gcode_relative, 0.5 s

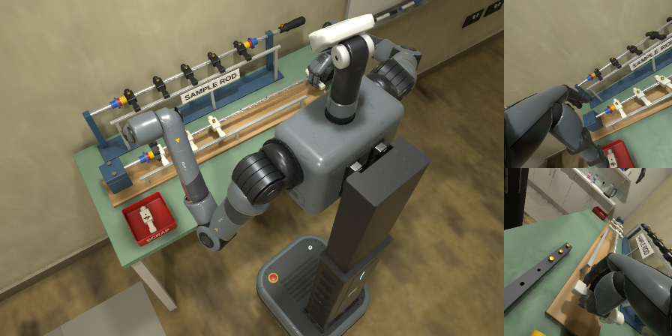R 490 -422 88, -1 0 -100, 9 100 0, 13, tips 17 30 123, 25 61 125, 6 58 125, -13 42 57. L 469 336 372, 0 0 -100, -100 0 0, 96, tips 17 13 122, 29 -106 123, 6 -107 125, -18 -107 121. Base. Camera -323 515 1390, 44 -30 -85, -63 -78 -4

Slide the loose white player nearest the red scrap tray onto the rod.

T1 G91 G1 X0.5 Y0.2 Z5.8 A1.0 B5.6 C0.0 S0.0
